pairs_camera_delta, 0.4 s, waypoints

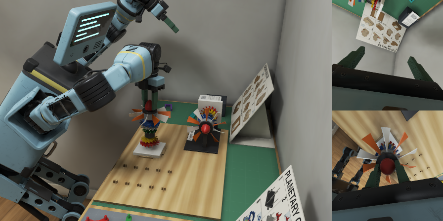R -64 -21 1300, -1 92 40, 78 26 -57, 36. L 32 -358 1439, 69 63 35, -11 -39 91, 110. Base. Camera 1503, 2 -92 -39

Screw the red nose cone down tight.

R: position x=+0 y=+0 z=+0 rotation rx=-0.5 ry=+48.1 rz=+21.2 grip=-5 | L: position x=+0 y=+0 z=+1 | base forward=+0 left=+0 turn_left=+0.0
